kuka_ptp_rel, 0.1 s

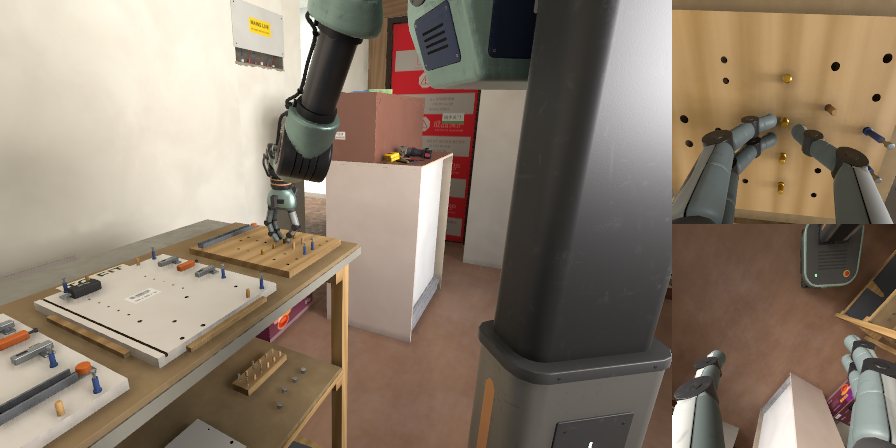R joints -16 87 130 78 -80 -50, 352 -380 279, 0 0 -100, 0 100 0, 126, tips 0 -75 146, 12 74 147, -12 74 147. L joints 23 14 65 12 -84 47, 552 353 53, 8 1 -100, -60 -80 -6, 16, tips 0 17 146, 12 -16 147, -12 -15 147. Torso joints 900. Base. Camera -464 361 393, 95 -15 -29, -16 -99 0

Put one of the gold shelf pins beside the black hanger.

L: PTP_REL {A1 0.04, A2 0.00, A3 -0.22, A4 0.00, A5 0.18, A6 -0.05}
L: GRIP(5.9)
L: SET_thumb({thumb_x 0.0, thumb_y -1.2, thumb_z 0.0})
L: SET_index({index_x 0.0, index_y 1.2, index_z 0.0})
L: SET_middle({middle_x 0.0, middle_y 1.5, middle_z 0.0})
